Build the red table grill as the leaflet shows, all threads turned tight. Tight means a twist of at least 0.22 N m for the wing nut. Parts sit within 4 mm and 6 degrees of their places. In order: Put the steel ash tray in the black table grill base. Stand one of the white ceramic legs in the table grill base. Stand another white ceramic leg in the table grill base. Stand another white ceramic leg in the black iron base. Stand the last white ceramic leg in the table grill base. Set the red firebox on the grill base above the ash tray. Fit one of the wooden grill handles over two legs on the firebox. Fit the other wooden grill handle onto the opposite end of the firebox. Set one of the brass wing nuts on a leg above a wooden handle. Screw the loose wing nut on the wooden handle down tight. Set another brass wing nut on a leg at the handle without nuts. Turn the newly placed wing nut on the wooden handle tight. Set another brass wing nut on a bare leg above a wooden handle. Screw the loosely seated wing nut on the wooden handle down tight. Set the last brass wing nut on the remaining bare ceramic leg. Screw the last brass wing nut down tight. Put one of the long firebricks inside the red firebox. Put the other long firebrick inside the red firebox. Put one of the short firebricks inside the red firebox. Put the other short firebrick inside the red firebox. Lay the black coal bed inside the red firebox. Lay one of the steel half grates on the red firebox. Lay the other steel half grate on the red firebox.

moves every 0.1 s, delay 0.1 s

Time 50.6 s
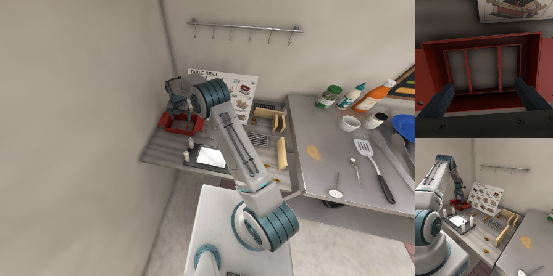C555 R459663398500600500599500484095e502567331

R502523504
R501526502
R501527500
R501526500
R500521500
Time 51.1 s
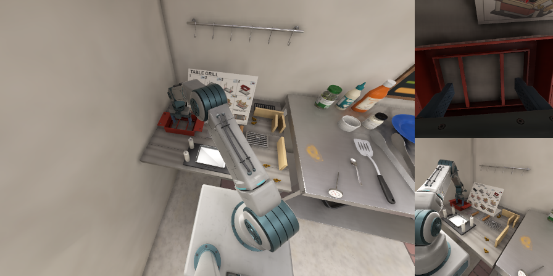C555 R460675399500600500599500484095e501574334

R500514500
R500507500
hold
hold
R500499500500500500460
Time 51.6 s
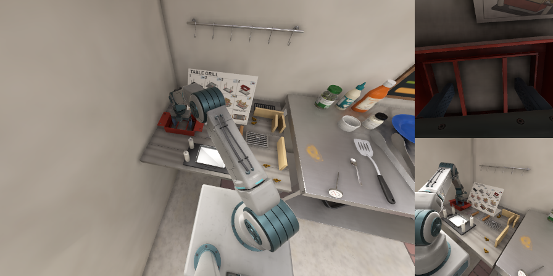C555 R460679399500600500599500484095e500577335

R500499500500500500460
R500500500500500500460
R500500500500500500490
R500500500500500500490
R500500500500500500490
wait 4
R500488499
R501474499
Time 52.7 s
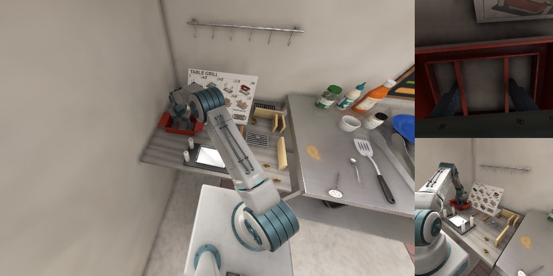C555 R460679399500600500599500484072e501576335

R503455496
R508442491
R513441483500501500500
R518447477
R524456470500501500500
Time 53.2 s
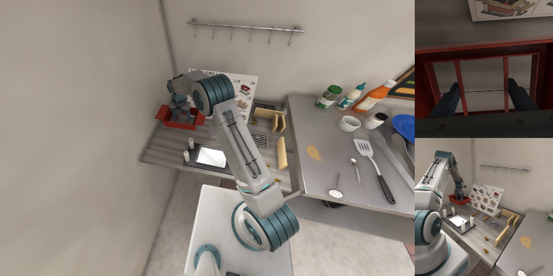C555 R464656393500600500598500483072e506558326

R528461465
R531468461500501500500
R533473458
R535479457500501500500
R535482456
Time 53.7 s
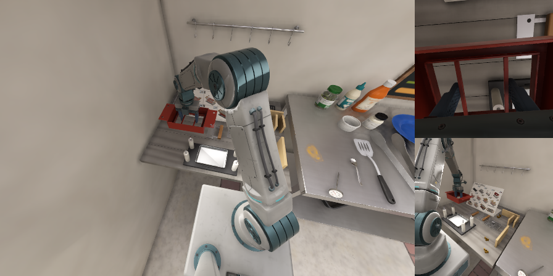C555 R480642374500600501598500481072e518537310

R535486455499501500500
R535490455499501499500
R536495455
R536502456500501499500
R532514461
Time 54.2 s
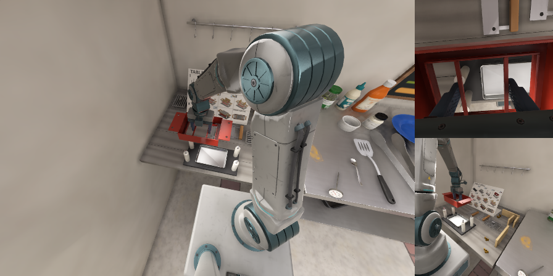C555 R497640353500600500598500480072e529525292

R526525468
R516528480499501500500
R508523490
R502512498
hold
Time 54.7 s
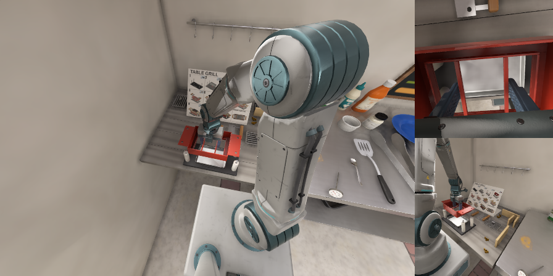C555 R505652343500600500598500479072e529525293

R500497500
hold
hold
R504501493500499500500
R508506487
R509512486
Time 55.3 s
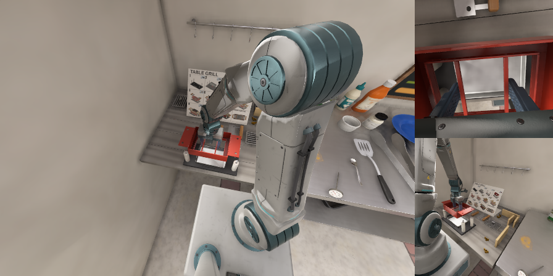C555 R505653342500600500598500480072e530525293

R506515491
R503515496
R501512498
R500509499
R500506499
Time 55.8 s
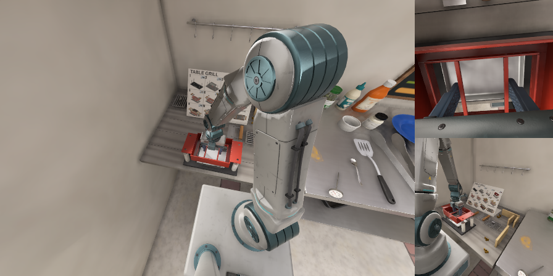C555 R508661339500600500598500480072e528528298

R500502500
hold
hold
R500503500
R500509500
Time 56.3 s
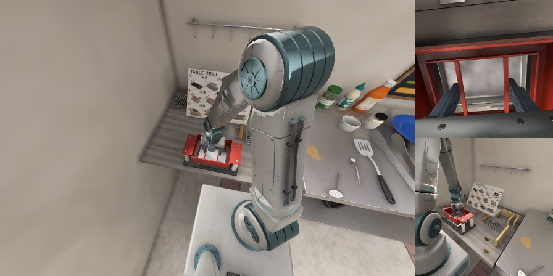C555 R507663339500600500598500480072e527529299

R500511499
R500506499
R500501499
hold
hold
